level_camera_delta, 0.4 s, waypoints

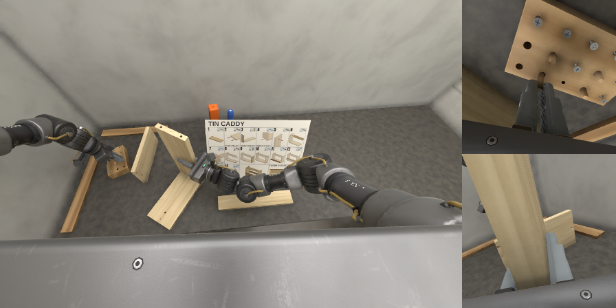R -194 583 343, -88 1 47, 47 0 88, 18. L -527 693 403, 20 97 15, -60 0 80, 6. Base. Camera 764, 0 85 53, 100 0 0

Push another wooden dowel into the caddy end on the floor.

R500501500499500501482 L576404428500518500494 B500500500
